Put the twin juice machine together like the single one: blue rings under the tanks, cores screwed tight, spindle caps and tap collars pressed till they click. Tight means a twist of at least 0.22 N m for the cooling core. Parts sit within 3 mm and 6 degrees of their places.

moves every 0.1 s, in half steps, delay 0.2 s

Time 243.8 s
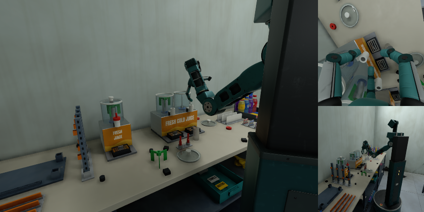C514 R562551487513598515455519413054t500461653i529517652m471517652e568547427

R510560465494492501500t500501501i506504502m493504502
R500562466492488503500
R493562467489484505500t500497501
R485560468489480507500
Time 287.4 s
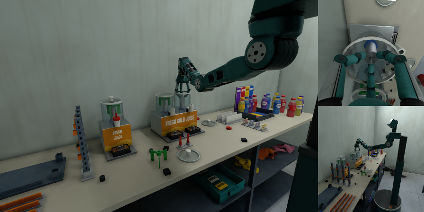C514 R542549520500600500500500400029t500477652i520512653m480511652e561521446

R498514501499590498500t500500501
R500512500499582498500m499500502
R500502500
R500490500499496498500m500500501
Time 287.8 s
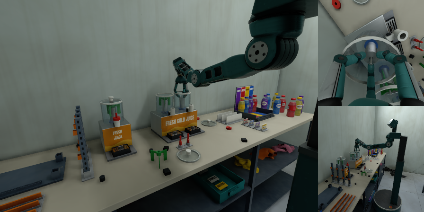C514 R542550520500600501444500417030t500477652i521512653m480512652e556513447

R498488501499450498500i499499499
R500494500500418500500
R503500498500402500500m500500499
R503502498500400500500
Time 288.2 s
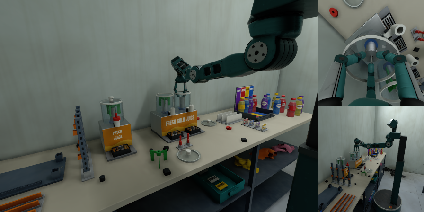C514 R542548520500600500442500418030t500477653i520512653m479512653e555511447

R501502502500430500500
R501502502500472500500
R500500500500494500500t500500499
hold
